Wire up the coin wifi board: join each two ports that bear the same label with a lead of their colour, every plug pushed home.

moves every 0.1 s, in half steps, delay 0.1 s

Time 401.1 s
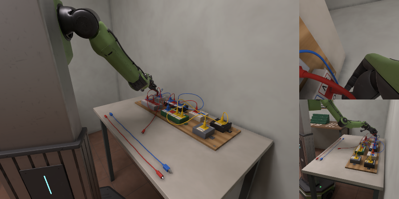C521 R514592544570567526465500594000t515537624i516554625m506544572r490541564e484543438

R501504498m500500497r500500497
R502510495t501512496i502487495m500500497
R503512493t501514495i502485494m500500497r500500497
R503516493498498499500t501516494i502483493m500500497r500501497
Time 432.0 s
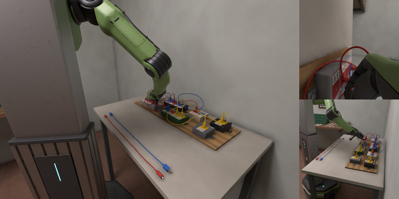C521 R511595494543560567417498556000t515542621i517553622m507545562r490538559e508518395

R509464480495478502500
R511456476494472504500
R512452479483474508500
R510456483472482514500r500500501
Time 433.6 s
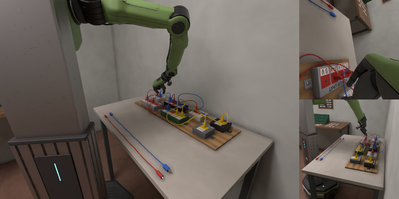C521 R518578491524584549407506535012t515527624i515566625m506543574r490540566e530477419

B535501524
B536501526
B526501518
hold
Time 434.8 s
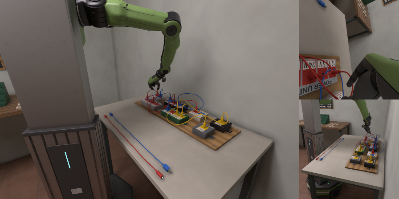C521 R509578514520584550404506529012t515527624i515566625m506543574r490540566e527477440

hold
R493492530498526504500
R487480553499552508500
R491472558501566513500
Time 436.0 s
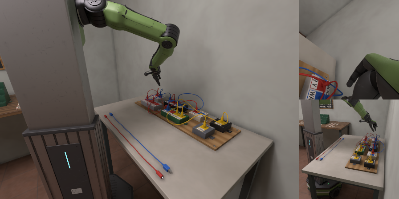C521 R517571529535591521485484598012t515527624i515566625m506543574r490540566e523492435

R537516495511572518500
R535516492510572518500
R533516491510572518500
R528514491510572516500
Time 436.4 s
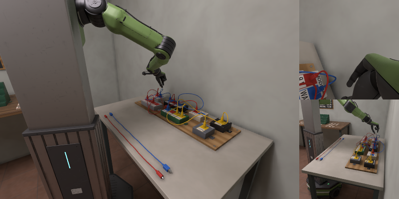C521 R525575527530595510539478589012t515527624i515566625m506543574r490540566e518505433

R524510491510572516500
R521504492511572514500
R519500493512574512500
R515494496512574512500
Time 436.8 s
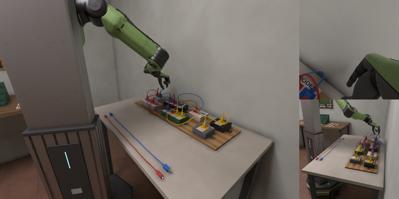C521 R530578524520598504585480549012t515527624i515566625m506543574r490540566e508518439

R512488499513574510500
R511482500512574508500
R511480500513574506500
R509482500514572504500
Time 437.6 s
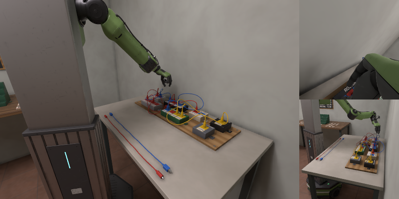C521 R533574523516599505582490443012t515527624i515566625m506543574r490540566e495524463

R476556456500574496500
R463570446494566493500
R454576442490554493500
R456566447490538493500
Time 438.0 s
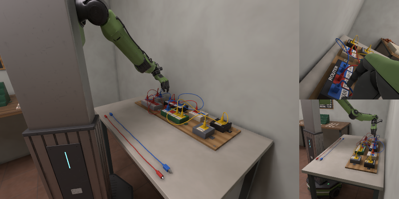C521 R528587513519598494543486411012t515527624i515566625m506543574r490540566e486526471

R464550459491526496500
R479526477495514498500
hold
R502500501
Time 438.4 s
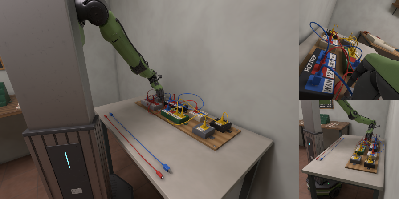C521 R522596506521597486527480406012t515527624i515566625m506543574r490540566e482528473

hold
R502498501499502502500t500503500i500498500
R501488503491514505500t501505499i501496499m500500499r500500499
R502476505484526510500t500502500i500498500m500501500r500501500
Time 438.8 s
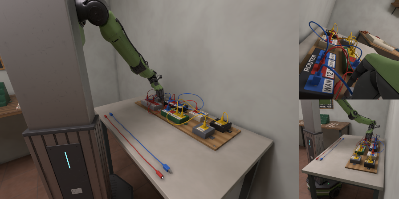C521 R522595506519597484526479406011t515529624i515565625m506543574r490540566e482526476

R502462505484530515500t501505499i501496499m500501500r500500499
R503452503486530516500t500499501i499500501r500500501
R502444501491528516500t500505499i500496499r500500499
R505444489494524513500t500498500i499502500r500500501
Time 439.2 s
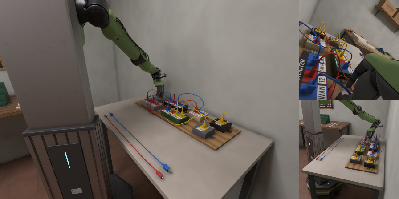C521 R522588506507596473510472404006t515532624i516562625m506544574r490540566e482514490

R520478452487520499500t500498500i500501500
R534514410479516484500
R545530386475512478500
R552520385477510474500
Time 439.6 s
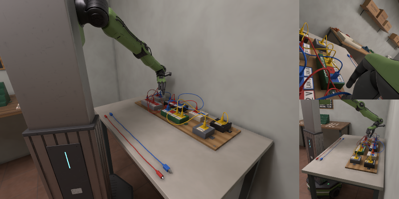C521 R525584496502593463495463407009t515530624i516563625m506544574r490540566e486507493

R553512383476510471500
R553506383476508471500t500504500
R558496377476506471500t501513499
R566488365476504471500t505527498
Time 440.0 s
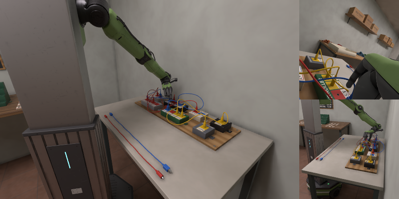C521 R537587475517584448481451415031t511508625i516563625m506544574r490540567e490515483

R575478354476504470500t511540499
R576474381482498472500t504513498
R575464411482492472500
R576456429482488472500
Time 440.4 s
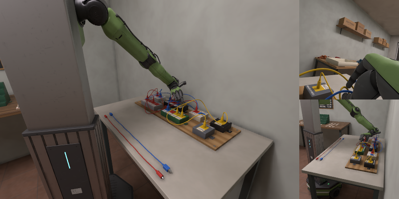C521 R555581445534568435468443424003t515536623i516563625m506544574r490540567e499520464

R583446434485482476500t502499500
R590440438486476478500t502498501
R597434452489468482500t502497501
R598432477488458488500
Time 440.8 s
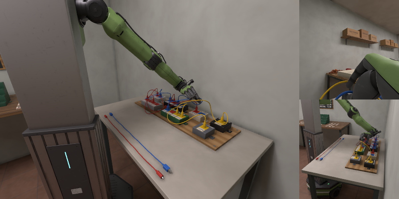C521 R571571434552554434468441426005t515533623i516563625m506544574r490540567e505519452

R594436512487446499500t502498501
R587444540488436508500
R574466555487432518500
R556492561488432527500t509508500
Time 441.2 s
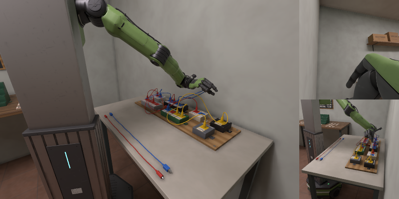C521 R589558437575548454496434425015t510524625i516563625m506544574r490540567e514510435

R524526568488434536500t502503499
R499540574484434539500t499501499
R483550571485436542500
R476560562485438544500t498499500
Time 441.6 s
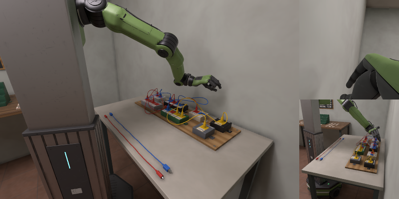C521 R596562454575565490551433447008t517531624i516563625m506544574r490540567e521496426

R473566549484440545500
R472566542483442547500
R467562538483442547500
R465556539481442546500
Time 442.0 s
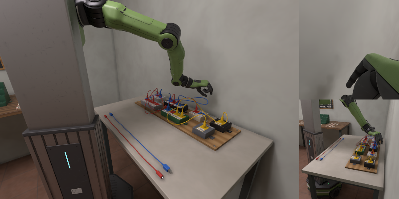C521 R590575464553584507583449479009t515530624i516563625m506544574r490540567e524490425

R464546536479440546500
R465536534478438543500
R463526534478436538500
R461516533478434534500
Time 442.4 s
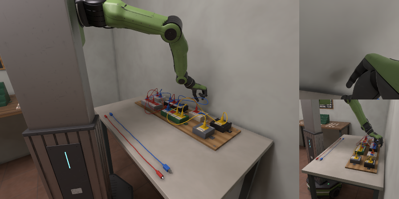C521 R580586472516599507593483531009t515530624i516563625m506544574r490540567e526482428

R462504531480432530500
R458494529481430527500
R457488527486428522500
R455484521490426517500
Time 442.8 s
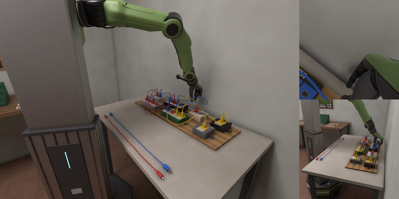C521 R572587477496600495572506569009t515530624i516563625m506544574r490540567e527478432

R455482517493426515500
R455482512498424510500
R457482507503424508500
R454482503506424505500
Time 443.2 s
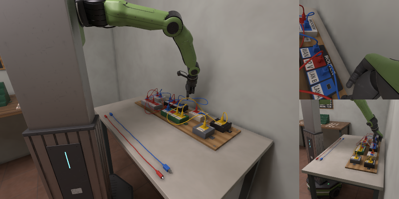C521 R562583481492599485517516597009t515530624i516563625m506544574r490540567e527477436

R452488498513424501500
R452490494520426500500
R451496491525428498500
R449500488530430496500
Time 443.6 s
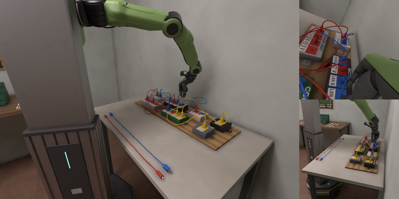C521 R554581481497600491470508595009t515530624i516563625m506544574r490540567e527478435

R443506485537432495500
R445506486540440494500
R462504492527462495500
R486500498510486498500
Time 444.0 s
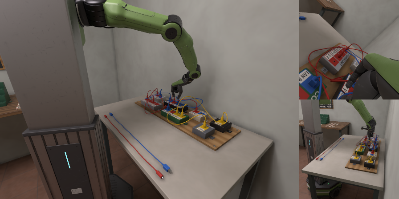C521 R542582479499598519426487566009t515530624i516563625m506544574r490540567e526483429

hold
hold
hold
hold
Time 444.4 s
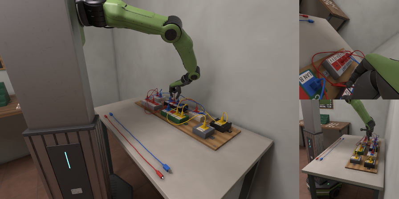C521 R541582479499598520424486564009t515530624i516563625m506544574r490540567e526483429

R502500496
hold
hold
hold
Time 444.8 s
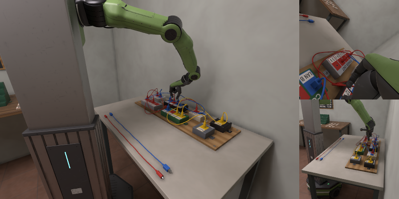C521 R541582479499598520425486564009t515530624i516563625m506544574r490540567e526483429

B499500505
B496500518
R497498501 B492500538
R497498503 B488499555
B487499564
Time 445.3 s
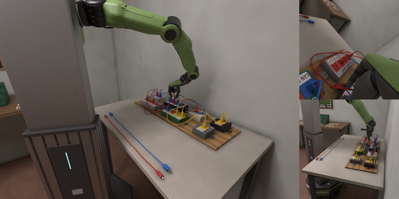C521 R537582485498598520421486559009t515530624i516563625m506544574r490540567e525483436

B487499563
B489499553
B493500536
R501500498
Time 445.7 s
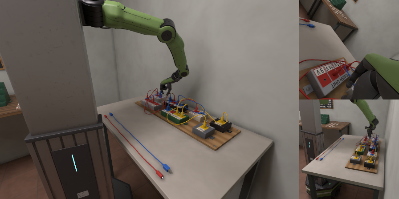C521 R525582500495598519413486547009t515530624i516563625m506544574r490540567e521483447

R501500498
hold
R501500498
hold
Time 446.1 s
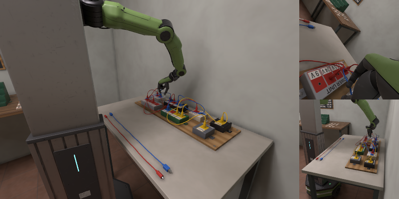C521 R523582502494598519412486544009t515530624i516563625m506544574r490540567e520483450

hold
hold
hold
R510480492495496506500
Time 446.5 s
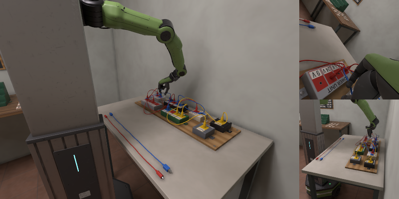C521 R523582502495598519412486545009t515530624i516563625m506544574r490540567e520483450

R521462479490492513500
R523466449484494515500
R519484421483498514500
R509522416489506504500
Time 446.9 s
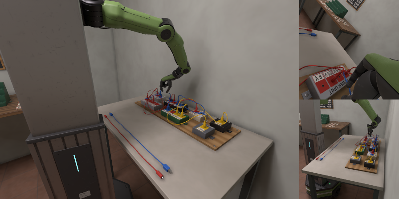C521 R526577497487598513411483543009t515530624i516563625m506544574r490540567e520481451

R500554432497512492500
R494566460499516482500
R494562489499518478500
R495538502499512484500
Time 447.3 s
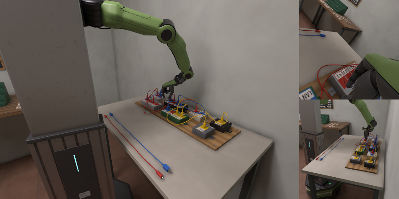C521 R528586482491599509414488550009t515530624i516563625m506544574r490540567e521484442

hold
hold
hold
R491522509504504491500
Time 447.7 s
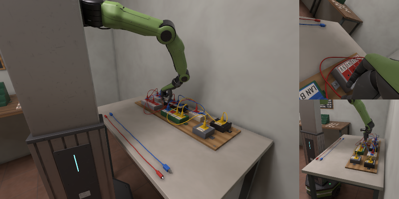C521 R527590483499600509416494555009t515530624i516563625m506544574r490540567e521485441

R481542518508510482500
R483544514510510483500
R494534504508510486500
R500528500509508489500
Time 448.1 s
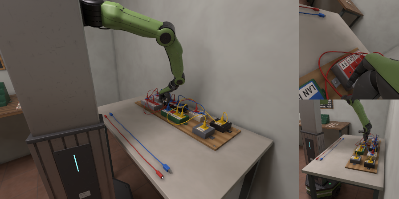C521 R525598485510599514419499559009t515530624i516563625m506544574r490540567e520489437

R500526500508506493500
R500520500507506494500
R500514500504504495500
R499508502
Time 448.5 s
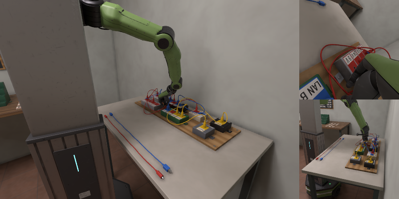C521 R525603485515597518422500563009t515530624i516563625m506544574r490540567e518494433

hold
R500500500502500501500
hold
R500500500
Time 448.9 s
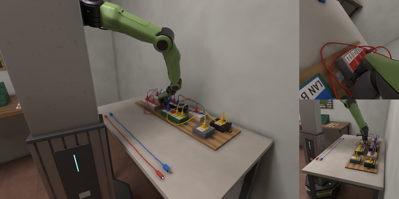C521 R525603485516597520423500563009t515530624i516563625m506544574r490540567e518494433

hold
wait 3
R497500501
hold
hold
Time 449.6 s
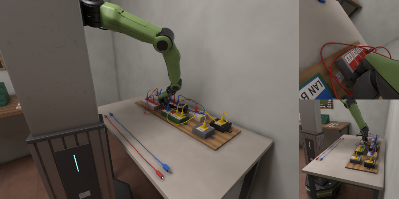C521 R525603486516597520423500564009t515530624i516563625m506544574r490540567e518494433

hold
Rt500505500i500496500
hold
Ri500496500
Rt500504500i500496500
Rt500504500i500496500
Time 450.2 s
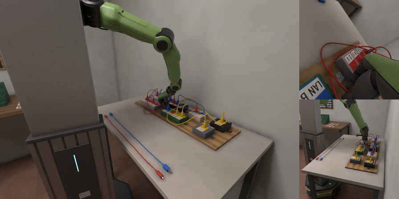C521 R525603486516597520423500564002t515534624i516559625m506544574r490540567e518495433

Rt500504500i501496500
Rt500504500i501495500
Rt500504500i501495500
Rt499505500i500495500
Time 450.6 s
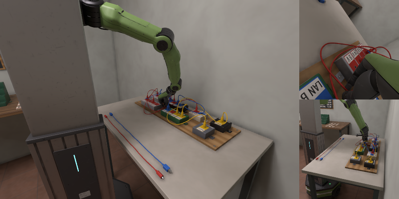C521 R525603486516597520423500564000t515538625i516555626m506544574r490540567e518494433

Rt500506500i501494499
Rt500508499i501493498
Rt500508499
Rt500507498r500500499
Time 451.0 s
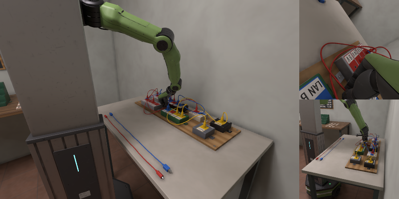C521 R525603486516597520423500564000t515539626i517554626m506544574r490540567e518494433

Rt501510496i502489496m500500498r500500498
Rt501514494i502484494m500500497r500500497
Rm500500497r500500497
Rm500500497r500500497
